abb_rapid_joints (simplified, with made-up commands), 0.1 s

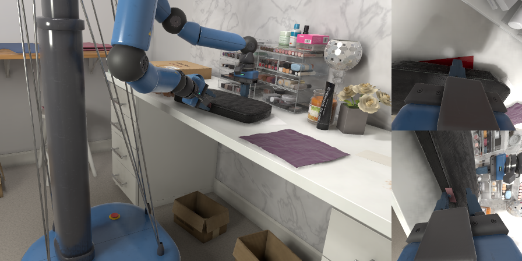R joints -38 -28 107 -46 -24 -31, 398 -47 801, 84 29 -45, 46 3 88, 44. L joints -21 41 41 0 -80 38, 622 7 780, 3 0 -100, 28 -96 1, 0. Torso joints 672. Base. Camera -349 -1116 1126, 52 79 -32, 85 -53 6
T_ROB_R: MoveAbsJ [-38.4,-28.3,107.4,-45.8,-24.2,-30.9], v10, fine, tool0;
T_ROB_R: g_MoveTo 43.9;
T_ROB_L: MoveAbsJ [-21.2,40.7,41.2,-0.4,-80.2,37.6], v10, fine, tool0;
T_ROB_L: g_MoveTo 0.0;
Set_torso [671.8];
Set_base [0.0,0.0,0.0];

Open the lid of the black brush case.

T_ROB_R: MoveAbsJ [-34.6,-26.8,106.1,-44.1,-18.0,-30.4], v200, fine, tool0;
T_ROB_R: g_MoveTo 39.8;
T_ROB_L: MoveAbsJ [-21.8,39.4,42.3,0.2,-81.6,37.7], v150, fine, tool0;
T_ROB_L: g_MoveTo 4.1;
Set_base [0.0,-0.1,0.0];
